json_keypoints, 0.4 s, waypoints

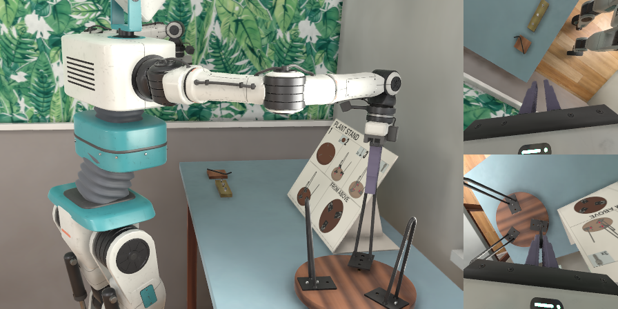R 413 -587 219, -11 -6 -99, 88 47 -13, 8. L 440 319 281, 0 0 -100, -98 -20 0, 18. Base. Camera -637 -1308 666, 61 74 -29, 77 -63 3
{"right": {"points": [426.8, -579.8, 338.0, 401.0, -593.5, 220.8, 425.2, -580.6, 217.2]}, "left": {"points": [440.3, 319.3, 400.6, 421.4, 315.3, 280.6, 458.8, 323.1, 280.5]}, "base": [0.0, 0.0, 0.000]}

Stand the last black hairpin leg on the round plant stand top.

{"right": {"points": [426.2, -579.4, 326.8, 403.6, -591.4, 209.1, 421.1, -582.1, 206.5]}, "left": {"points": [440.3, 319.7, 400.7, 421.4, 315.7, 280.8, 458.8, 323.5, 280.7]}, "base": [0.1, 0.0, 0.000]}
